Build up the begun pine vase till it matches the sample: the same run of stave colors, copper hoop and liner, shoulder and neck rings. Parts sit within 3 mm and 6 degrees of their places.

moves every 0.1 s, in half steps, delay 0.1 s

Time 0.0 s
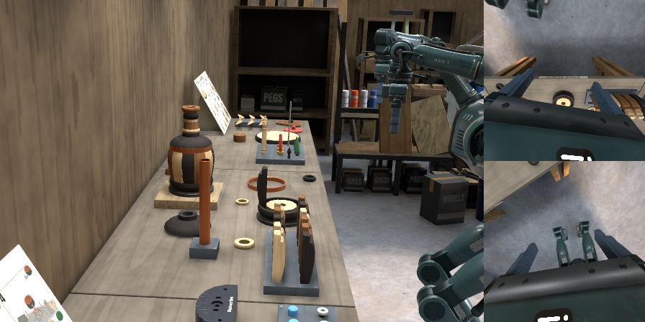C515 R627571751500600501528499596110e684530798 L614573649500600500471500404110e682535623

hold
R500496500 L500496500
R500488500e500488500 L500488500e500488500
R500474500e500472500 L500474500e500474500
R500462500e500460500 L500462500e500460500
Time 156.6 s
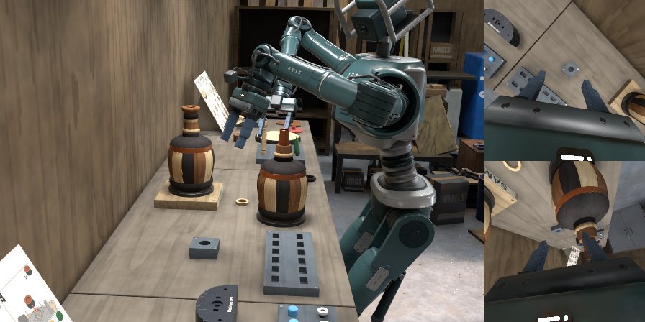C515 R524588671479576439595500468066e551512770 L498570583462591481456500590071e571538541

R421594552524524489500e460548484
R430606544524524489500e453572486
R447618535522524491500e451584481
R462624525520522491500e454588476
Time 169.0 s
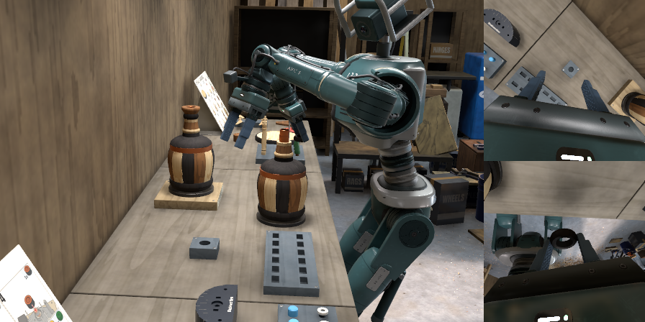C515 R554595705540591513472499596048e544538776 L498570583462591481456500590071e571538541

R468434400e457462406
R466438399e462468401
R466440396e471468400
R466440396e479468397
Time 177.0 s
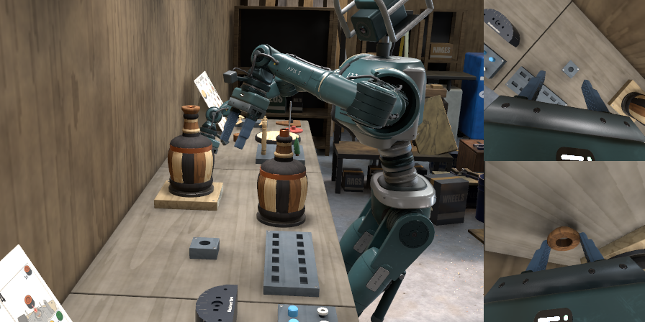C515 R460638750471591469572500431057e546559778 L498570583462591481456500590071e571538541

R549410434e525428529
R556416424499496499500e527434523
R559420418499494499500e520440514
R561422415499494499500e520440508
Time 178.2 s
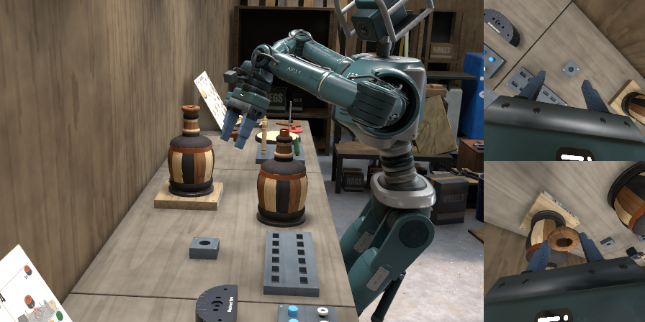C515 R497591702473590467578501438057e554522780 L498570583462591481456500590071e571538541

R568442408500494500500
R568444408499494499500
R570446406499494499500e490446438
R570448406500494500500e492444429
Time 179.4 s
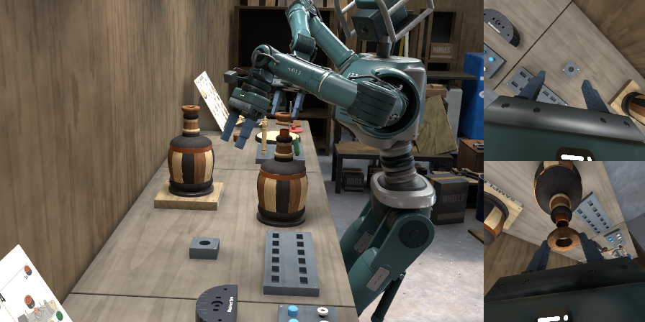C515 R534569653476591465583500444057e551496744 L498570583462591481456500590071e571538541

hold
hold
hold
R499508501
R499516501
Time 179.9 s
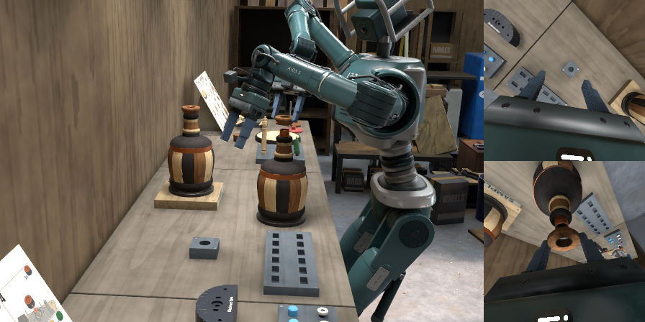C515 R534570653476591465583500444057e551496744 L498570583462591481456500590071e571538541

R501520501
R501520501
R500520500
R500522500
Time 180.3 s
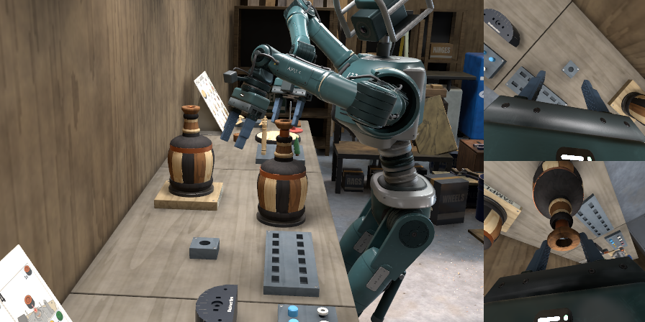C515 R534574653476591465583500444057e550497743 L498570583462591481456500590071e571538541

R500524500
R500526500500498500500
R500518500
hold
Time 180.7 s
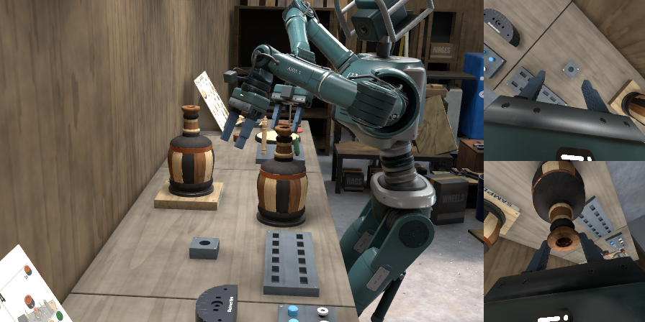C515 R534579653476591465583500445057e548498741 L498570583462591481456500590071e571538541

hold
R501502501500500500516
hold
hold
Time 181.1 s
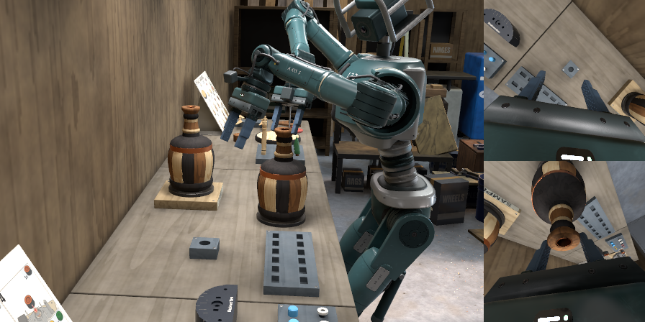C515 R534579653476590465583501445057e548498741 L498570583462591481456500590071e571538541

hold
R500496500
R504480507
R509458520
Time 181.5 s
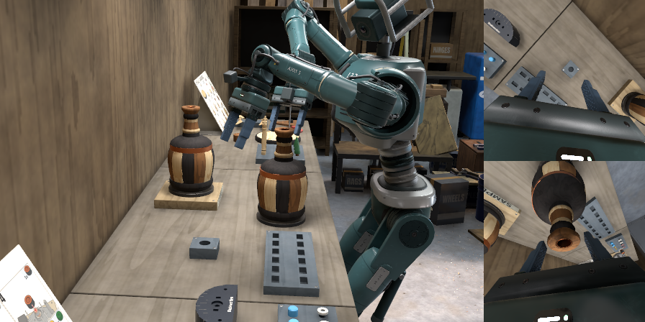C515 R535580653476590465583500445073e548498741 L498570583462591481456500590071e571538541

R514440543
R510434568
R505444593e547510608
R499462609e553524616
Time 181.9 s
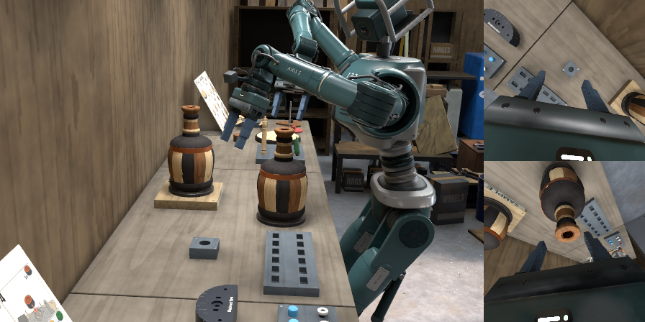C515 R537569661476590465583500445073e554497753 L498570583462591482456500590071e571538541

R494492608
R494516594
R495534561
R497538533
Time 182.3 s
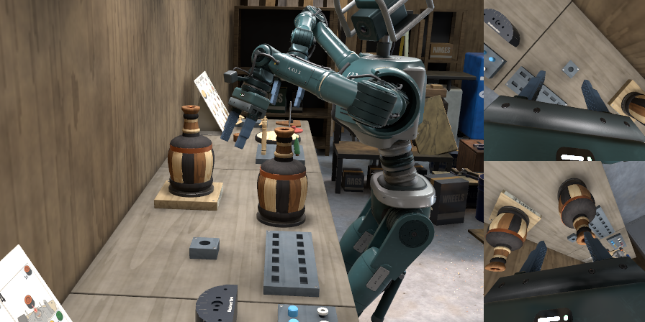C515 R536565683476590464583500445073e563504776 L498570583462591481456500590071e571538541

R499526510
R500510503
hold
hold
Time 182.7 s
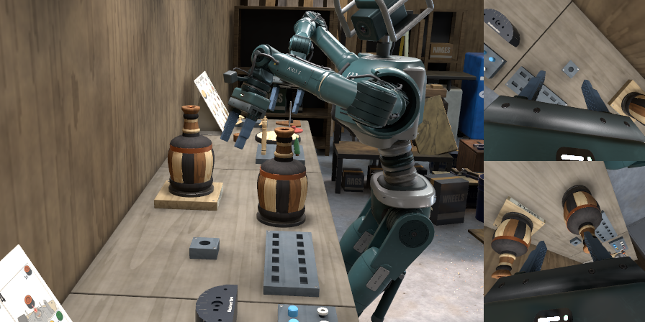C515 R535570687476590464583500445073e564508779 L498570583462591481456500590071e571538541

hold
hold
hold
hold
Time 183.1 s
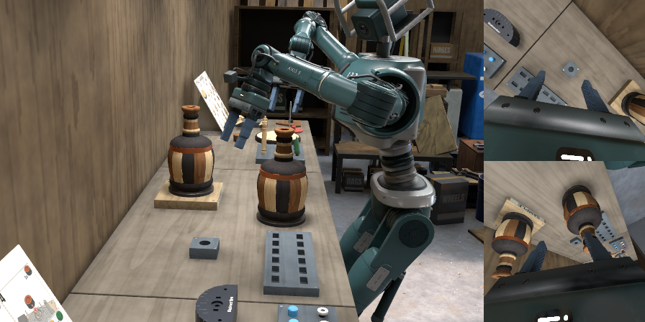C515 R535570687476590465583500445073e564508779 L498570583462591481456500590071e571538541

hold
hold
hold
hold
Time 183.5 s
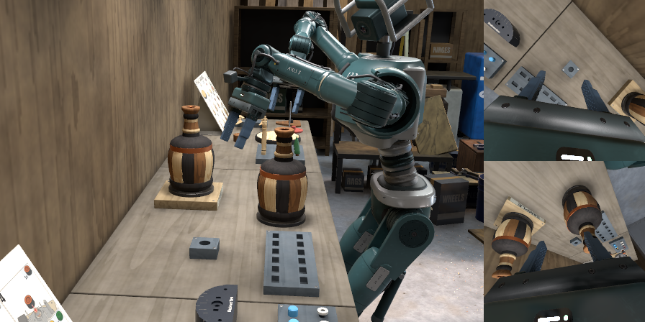C515 R535570687476590465583500445073e564508779 L498570583462591481456500590071e571538541

done
